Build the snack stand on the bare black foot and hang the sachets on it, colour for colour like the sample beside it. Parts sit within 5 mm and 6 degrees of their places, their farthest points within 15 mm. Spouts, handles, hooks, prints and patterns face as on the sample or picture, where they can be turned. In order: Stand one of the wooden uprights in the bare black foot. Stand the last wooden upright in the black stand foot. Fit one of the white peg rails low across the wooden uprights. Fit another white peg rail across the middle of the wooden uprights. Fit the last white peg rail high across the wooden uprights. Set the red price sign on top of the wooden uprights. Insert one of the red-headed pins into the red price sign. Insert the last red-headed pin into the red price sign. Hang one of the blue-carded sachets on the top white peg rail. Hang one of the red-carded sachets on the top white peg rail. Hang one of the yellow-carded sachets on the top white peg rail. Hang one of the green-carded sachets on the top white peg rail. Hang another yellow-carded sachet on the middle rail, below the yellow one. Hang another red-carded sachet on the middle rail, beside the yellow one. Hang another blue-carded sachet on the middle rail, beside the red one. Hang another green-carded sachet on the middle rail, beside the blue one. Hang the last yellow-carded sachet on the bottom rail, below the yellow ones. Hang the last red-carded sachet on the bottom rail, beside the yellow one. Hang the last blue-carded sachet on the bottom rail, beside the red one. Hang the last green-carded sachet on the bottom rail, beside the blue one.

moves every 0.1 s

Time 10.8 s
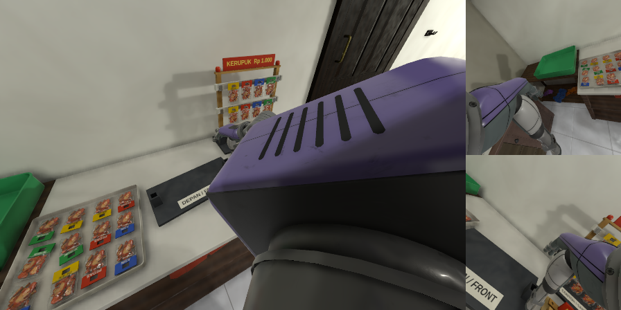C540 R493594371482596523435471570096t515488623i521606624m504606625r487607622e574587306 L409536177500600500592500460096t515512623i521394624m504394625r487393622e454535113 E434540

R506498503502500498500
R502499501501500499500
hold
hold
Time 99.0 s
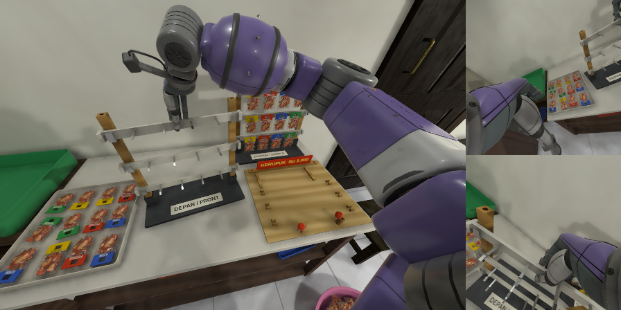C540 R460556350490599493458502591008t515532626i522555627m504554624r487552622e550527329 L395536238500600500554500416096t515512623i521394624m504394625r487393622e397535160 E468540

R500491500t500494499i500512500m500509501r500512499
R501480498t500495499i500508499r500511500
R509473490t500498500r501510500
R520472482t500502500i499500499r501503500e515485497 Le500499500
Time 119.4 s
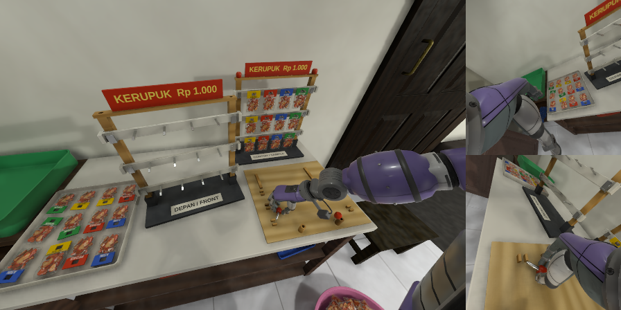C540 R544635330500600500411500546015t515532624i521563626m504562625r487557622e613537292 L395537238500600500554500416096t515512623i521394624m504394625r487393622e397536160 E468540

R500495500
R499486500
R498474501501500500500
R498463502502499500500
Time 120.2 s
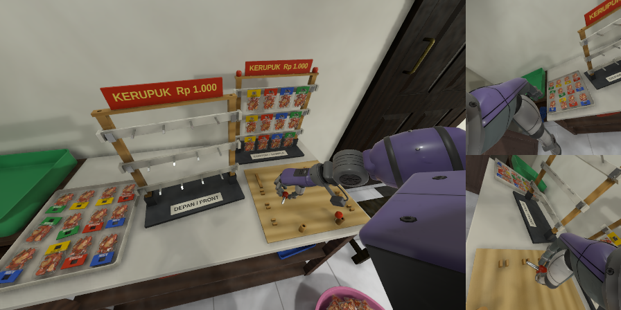C540 R546613335499599515411492546015t515532624i521563626m504562625r487557622e615523285 L395535238500600500554500416096t515512623i521394624m504394625r487393622e397535160 E468540

R453422505527470508500
R459433503526472506500
R476447510524481506500
R484454513522486506500
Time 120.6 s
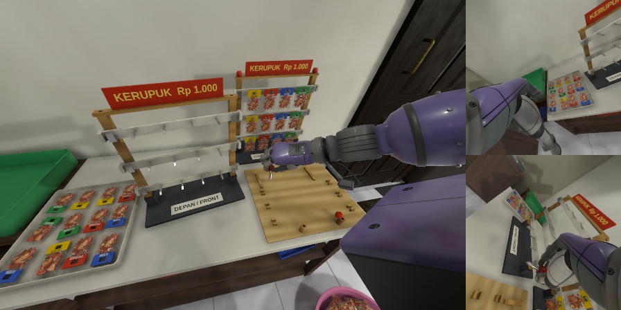C540 R530586339480586546404474505015t515532624i521563626m504562625r487557622e613509283 L395536238500600500554500416096t515512623i521394624m504394625r487393622e397535160 E468540

R483454513522486506500
R482454513522485505500
R483455513521485505500
R484455513521486506500
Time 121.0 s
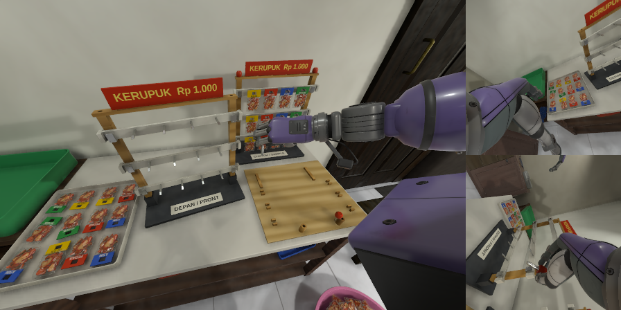C540 R522566345461566564408470476015t515532624i521563626m504562625r487557622e615509279 L395536238500600500554500416096t515512623i521394624m504394625r487393622e397535160 E468540

R484455514522486506500
R484455513522485505500
R483456514522485505500
R483456515522485506500
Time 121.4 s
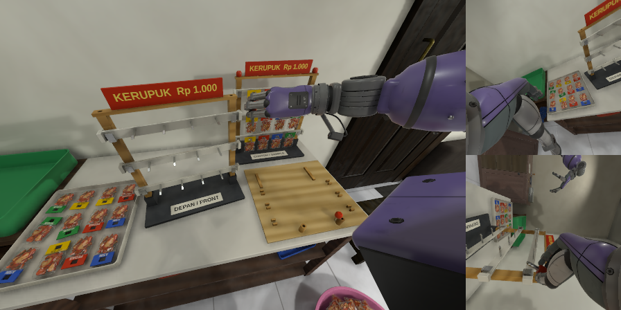C540 R514545351442540571419475447015t515532624i521563626m504562625r487557622e615513282 L395536238500600500554500416096t515512623i521394624m504394625r487393622e397535160 E468540

R482458517522485506500
R479459520524484506500
R477468523524484506500
R479479527522485506500
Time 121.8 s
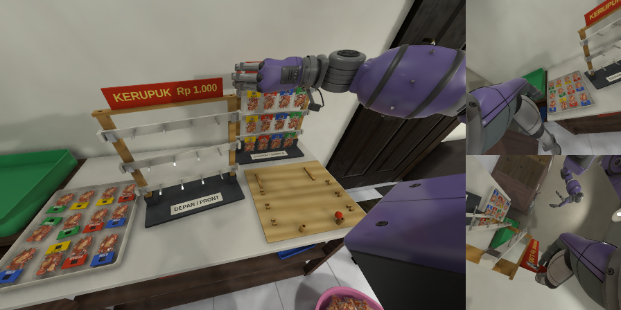C540 R505529360423511563436492424015t515532624i521563626m504562625r487557622e610526296 L395536238500600500554500416096t515512623i521394624m504394625r487393622e397535160 E468540

R482491527518488505500
R488504518511494503500
R493511506505498501500
R498509500
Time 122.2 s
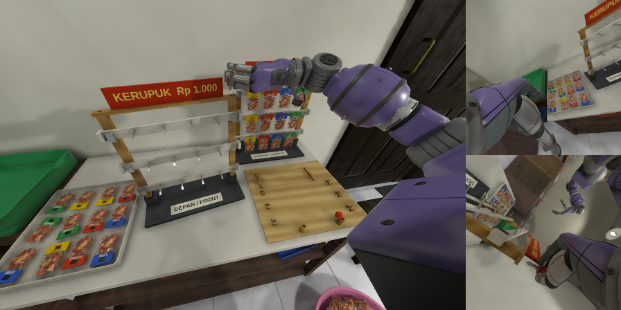C540 R500530365418499557443500418015t515532624i521563626m504562625r487557622e600545306 L395536238500600500554500416096t515512623i521394624m504394625r487393622e397535160 E468540

hold
hold
hold
hold
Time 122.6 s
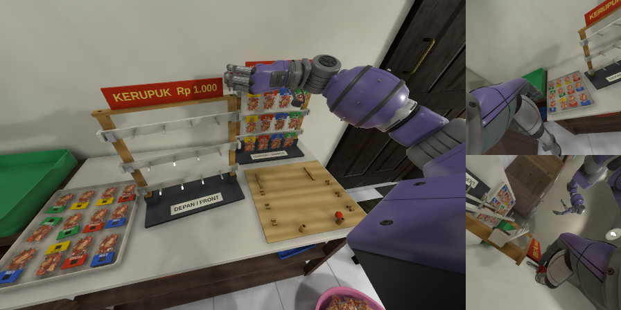C540 R500530366418499557443500418015t515532624i521563626m504562625r487557622e600546306 L395536238500600500554500416096t515512623i521394624m504394625r487393622e397535160 E468540

R500502500498500502500
R500504500497500503500
R500505501496500502500
R500504500497500502500
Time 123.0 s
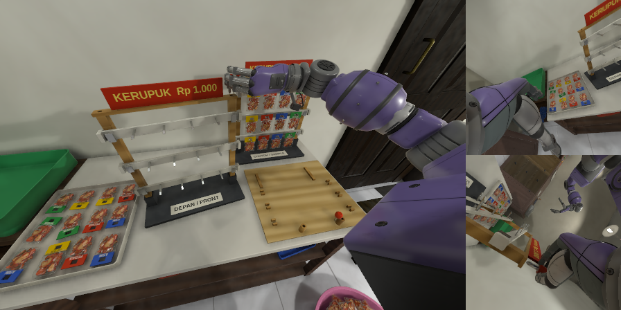C540 R500532366418499557443495418015t515532624i521563626m504562625r487557622e600546306 L395536238500600500554500416096t515512623i521394624m504394625r487393622e397535160 E468540

R500505500
R500506500
R500506499
R500507499
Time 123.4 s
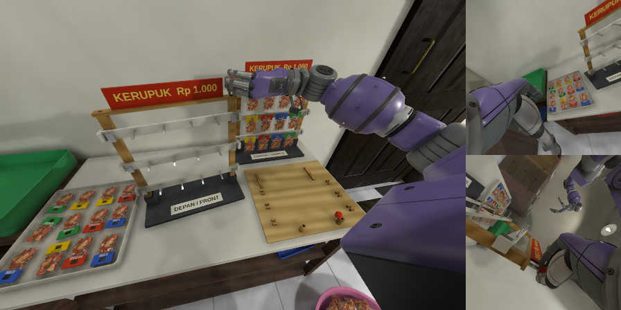C540 R500533365418498557443494418015t514532624i521562626m503563625r487557622e601547306 L395536238500600500554500416096t515512623i521394624m504394625r487393622e397535160 E468540

R500508500
R500500501500500500500t505518494
R500494500500500500500t501508497r500499500
Ri500495498m500499500r500498500
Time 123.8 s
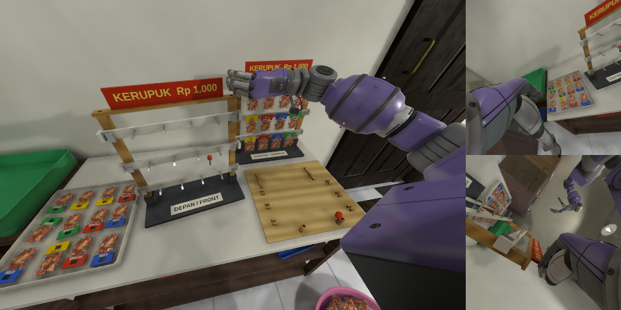C540 R500533365418499557443494418000t516545620i521555623m504556623r487556622e601547305 L395536238500600500554500416096t515512623i521394624m504394625r487393622e397535160 E468540

hold
Rt501508497i500494498m500499500r500498500
Rm500498500
Ri499493498
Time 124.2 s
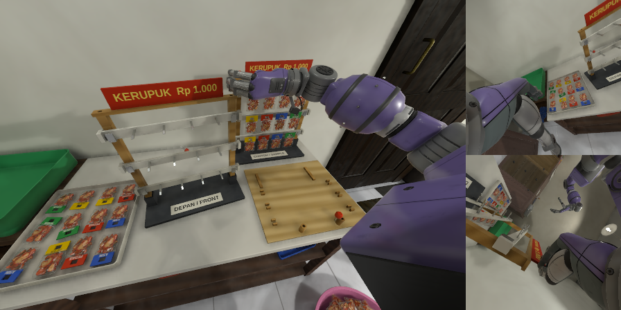C540 R500533365418499557443494418000t515546620i521555624m504555623r487554622e601547305 L395536238500600500554500416096t515512623i521394624m504394625r487393622e397535160 E468540

Rt500491504i500502501m500503502r500497500
Rt500494504i500500501m500499502r500497500
Ri500499501
Rt500501501i500497501m500497501
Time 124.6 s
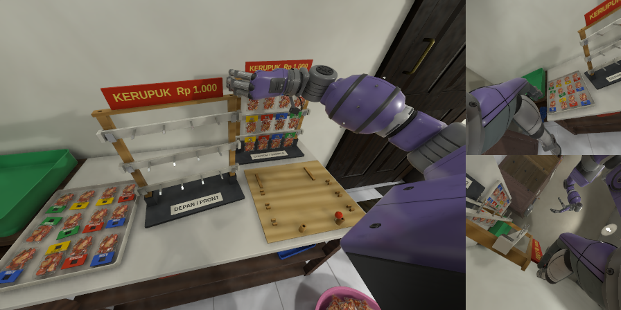C540 R500533365418499557443494418000t515540624i521555625m504554625r487551622e601547305 L395536238500600500554500416096t515512623i521394624m504394625r487393622e397535160 E468540

Rt500503500i500496500m500496500
Rt500501500i500499500m500499500
Rt501509497i500495498m500497499
Rt502516494i499491496m500496498
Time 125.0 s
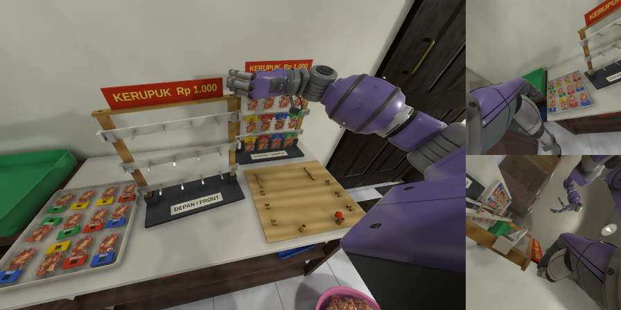C540 R500533365418499557443494418000t515543624i521553625m504552625r487551622e601547305 L395536238500600500554500416096t515512623i521394624m504394625r487393622e397535160 E468540

Rt502520492i499488495m500495497
Rt501509497i499494498m500498499
Rt501501499i500498499m500501500
Rt501500499i500498499
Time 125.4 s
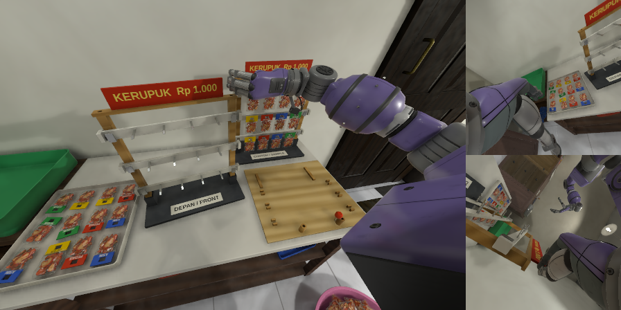C540 R500533365418499557443494418000t515544623i521554625m504551625r487551622e601547305 L395536238500600500554500416096t515512623i521394624m504394625r487393622e397535160 E468540

hold
hold
Rt500502500
hold
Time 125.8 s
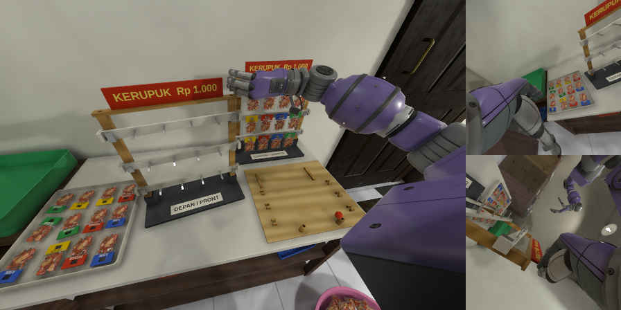C540 R500533365418499557443494418000t515543623i521553625m504552624r487551622e601547305 L395536238500600500554500416096t515512623i521394624m504394625r487393622e397535160 E468540

hold
Rm500499500
R504500498t501501500i500499500m500501501r500501500
R514500493t500493501i500506501m500507501r500508500
